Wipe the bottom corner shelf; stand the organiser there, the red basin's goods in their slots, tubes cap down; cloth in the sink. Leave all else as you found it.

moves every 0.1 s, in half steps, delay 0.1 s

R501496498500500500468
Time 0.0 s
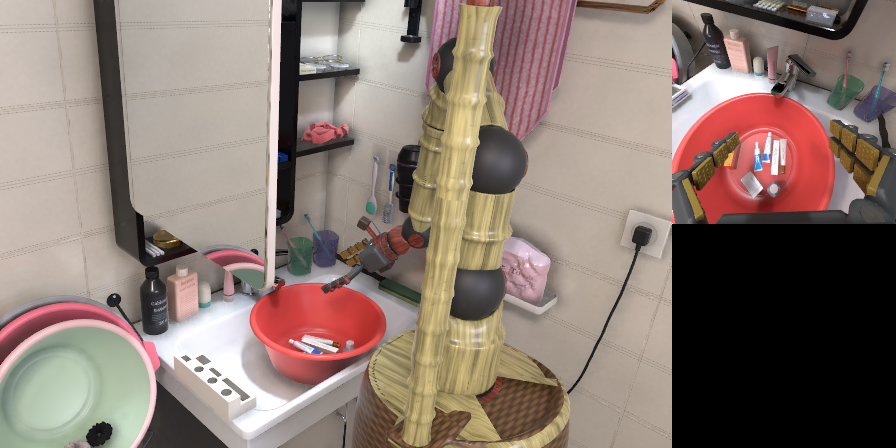C523 R514682589434565537538486591132e563538527

R496482503500502500500
R490460510499506502500
R481430519501512503500
R473402529500516504500
R469388533500518504500
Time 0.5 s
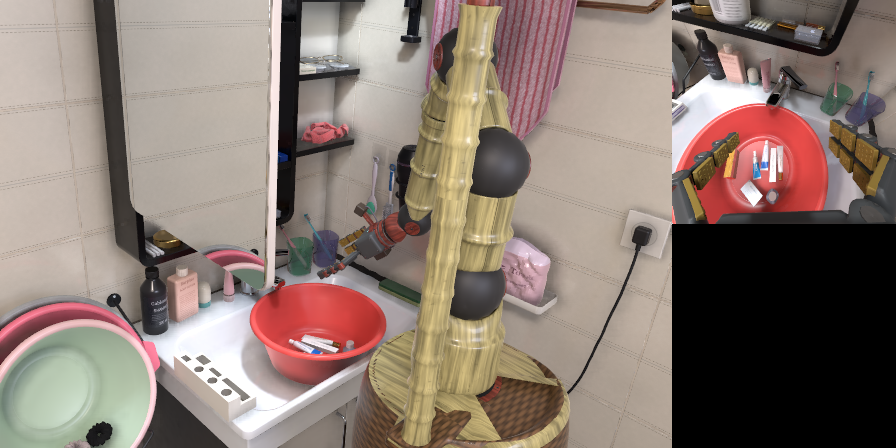C523 R511672593436565541545487589129e562533521

R469384538500518504500
R474388540499516506500
R483388545501516507500
R493392551501518507500
R501394553500518509500
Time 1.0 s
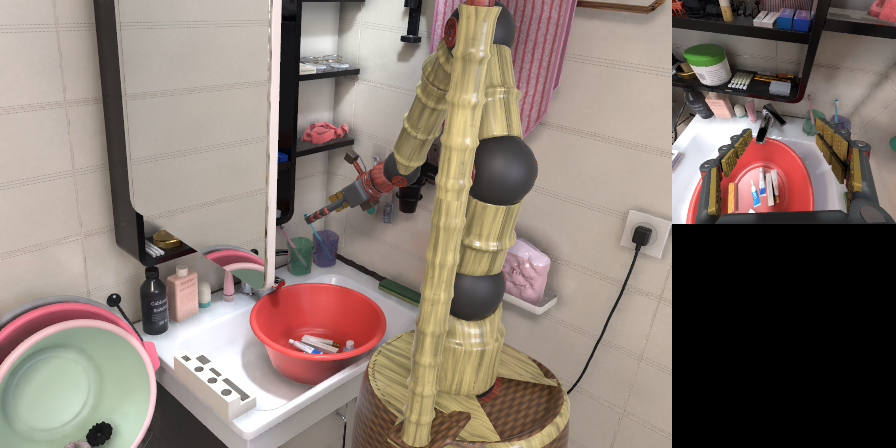C523 R504642604441562552560491580100e562521502

R510398558500518509500
R520402565502518510500
R529404570502518510500
R534404573502518510500
R534412568502516508500
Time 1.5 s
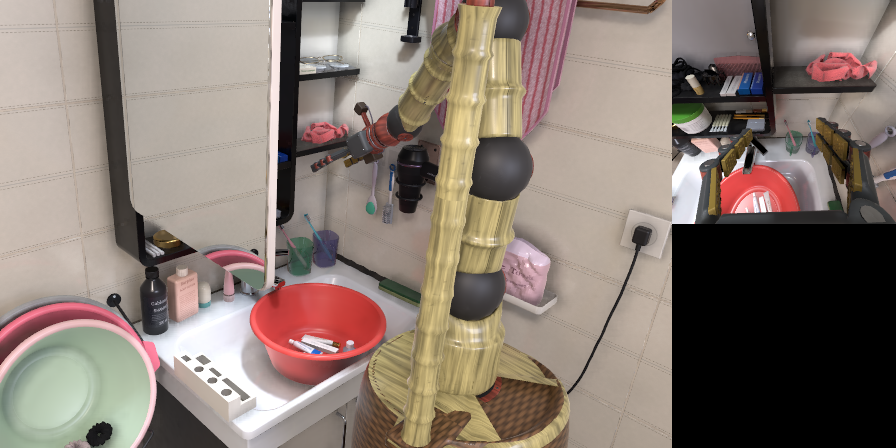C523 R509615622445557561573496568100e565515495

R531420560502514508500
R524438544503512506500
R516458529503508504500
R509478514501504503500
hold
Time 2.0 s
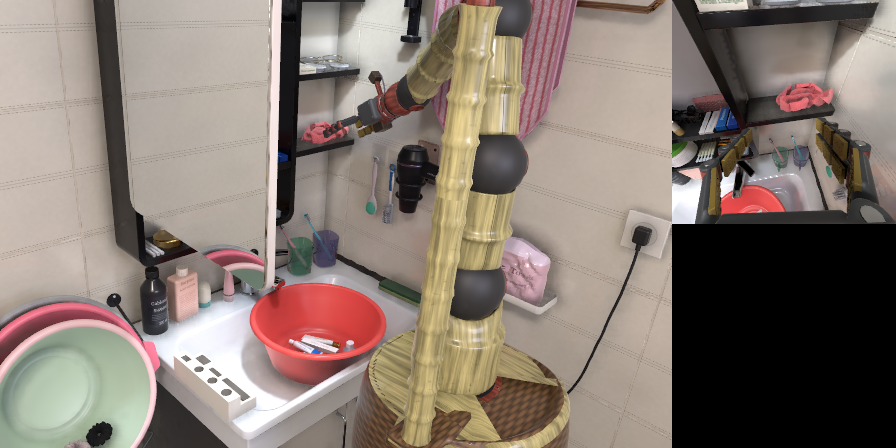C523 R516600635449554567580500561100e565514496

R500496496
hold
R500496496
hold
hold
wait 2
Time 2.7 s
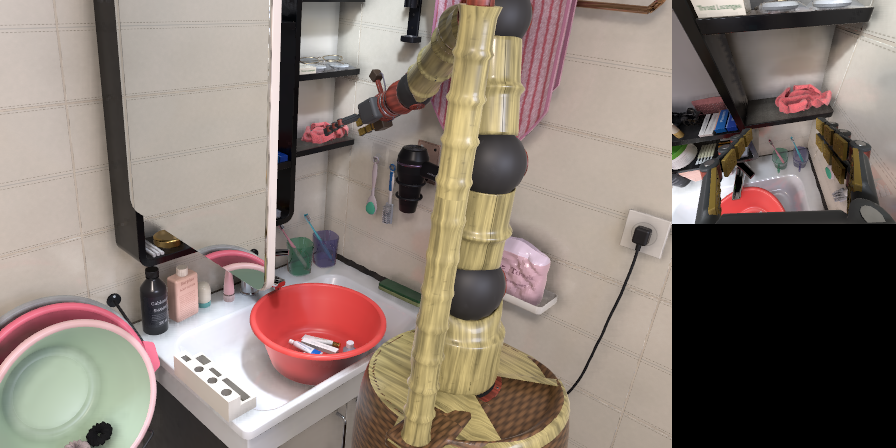C523 R516599635449553567580500560100e566514496

R501494494
hold
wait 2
R501496498
R500496500
R496496516
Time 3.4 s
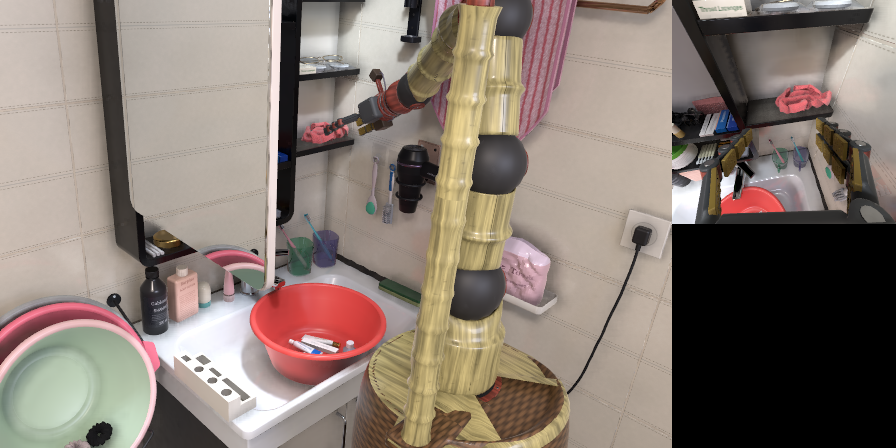C523 R516599635449553567580500560100e566513496

R487498536
R479500564
R474500582502500501500
R473498588
R474496586
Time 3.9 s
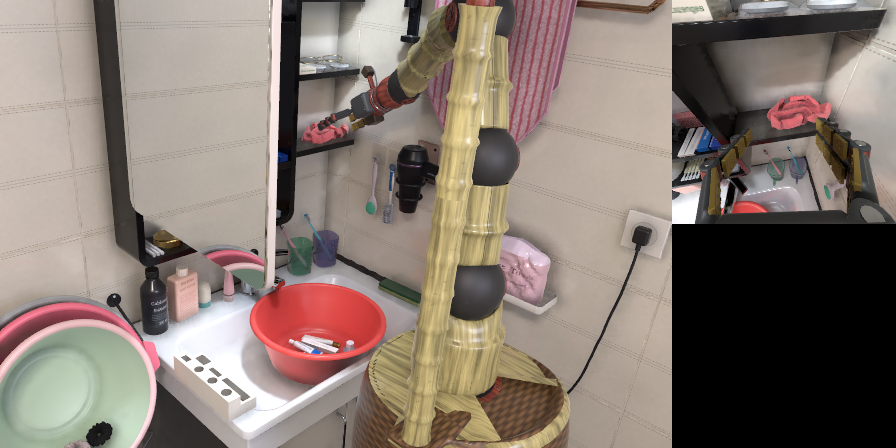C523 R511600651449553567580500561100e563516508

R475496580
R477502569
R478512550
R481520531
R487524516
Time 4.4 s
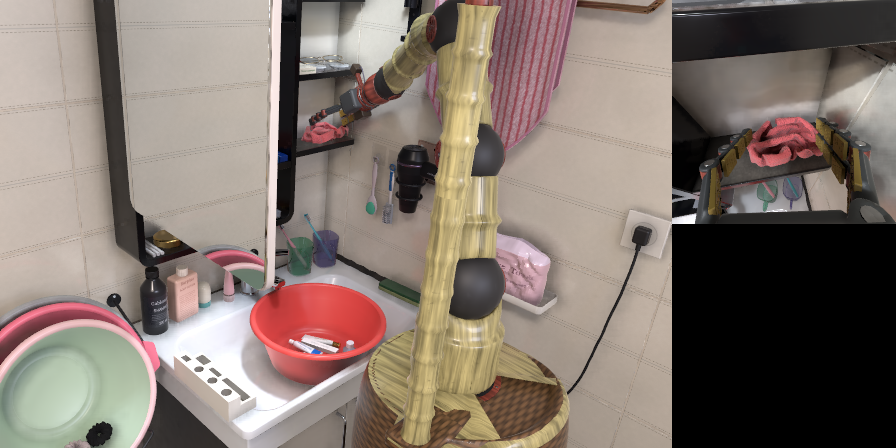C523 R505603671449553567579500561100e559523527

R491520509
R495516504
R496508503
hold
hold
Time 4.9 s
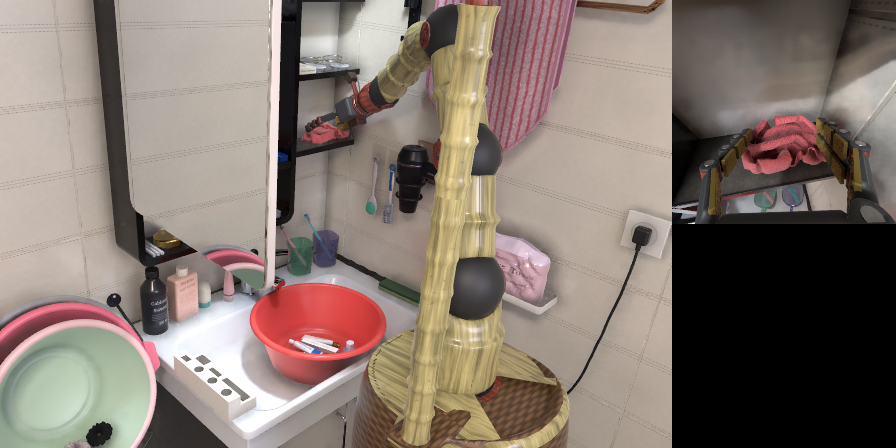C523 R503609673449553568580500561100e557526532

hold
R502496496500500500490
R502496496500500500490
R499496497500500500490
hold
R500496496
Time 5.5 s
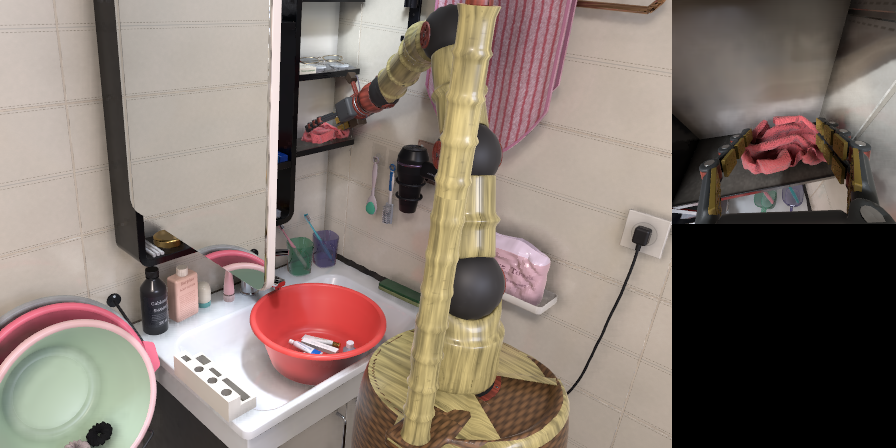C523 R503608674449553568580500560100e557526533

R500498496500500500490
R502498496500500500490
R502496496502500501490
R500496496502500501490
R500496496500500500490
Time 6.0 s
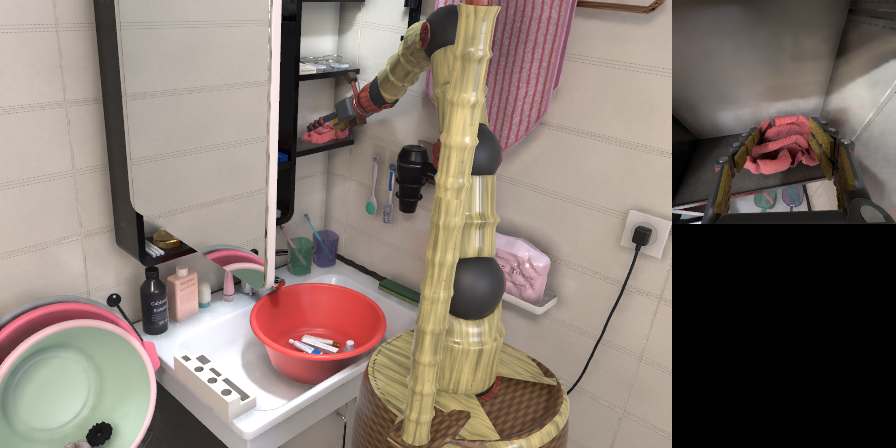C523 R503609674448553568580500561078e557526533

R500496496501500498490
R500496496500500500490
R500496496500500500490
R501496498500500500490
R499496497500500500490
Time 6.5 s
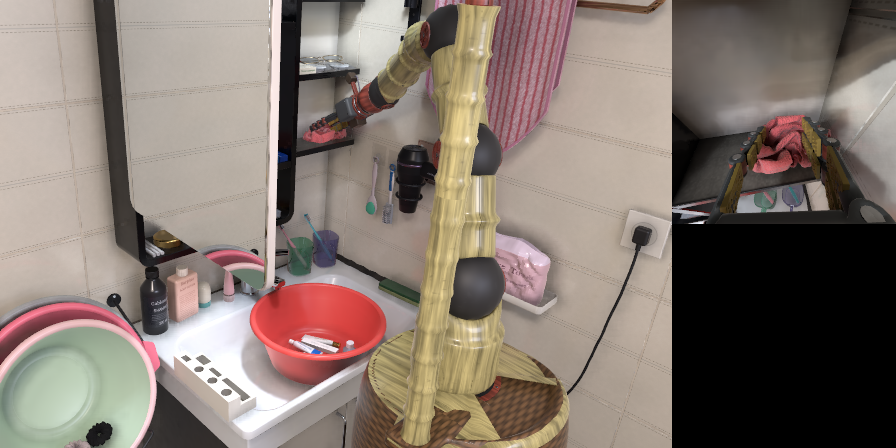C523 R503609673449553568580500561056e557526532

R500496496500500500490
R500496496500500500490
R500496496500500500490
R500496496500500500490
R500496496500500500490
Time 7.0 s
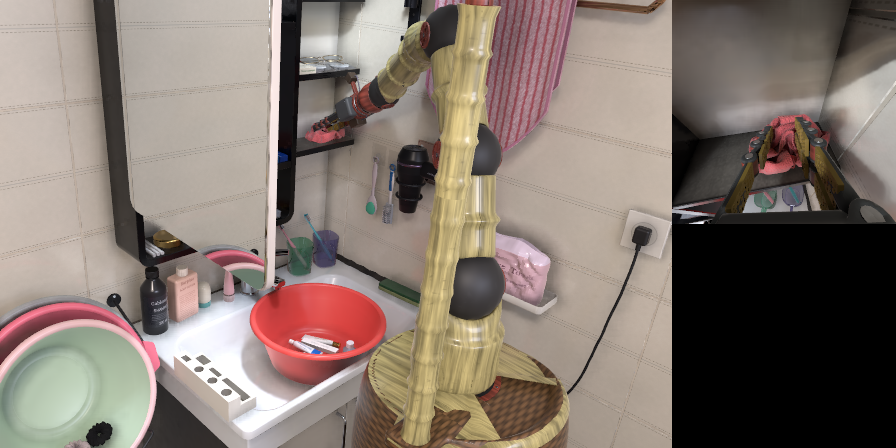C523 R503608673449553568580500561034e557526533

R500496496502500501490
R500496496502500501490
R502496496500500500490
R501496498500500500493
R499496497500500500495
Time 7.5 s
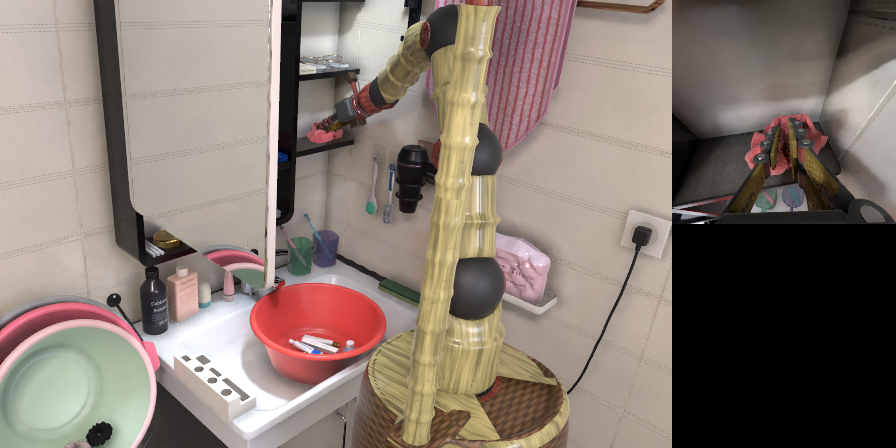C523 R503608673448553568580500561011e557526532

hold
hold
hold
R500496496500500500490
hold
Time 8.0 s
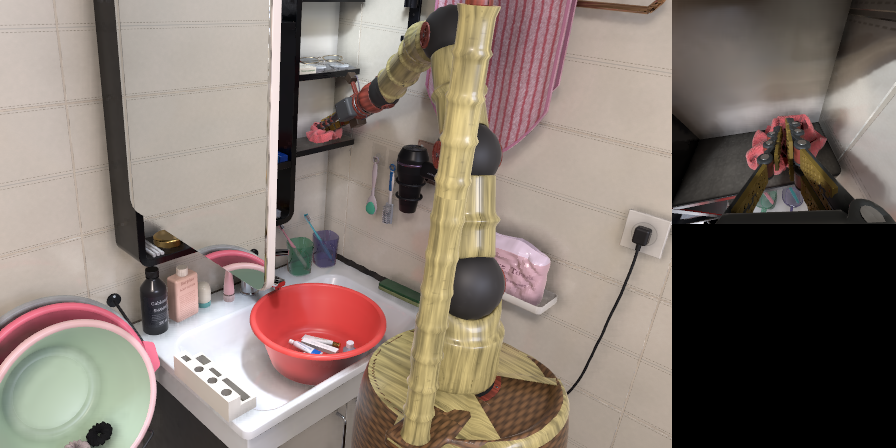C523 R503608673448553568580500561006e557526533

hold
hold
R513498498504504502500
R535502498507510504500
R553502499511516506500
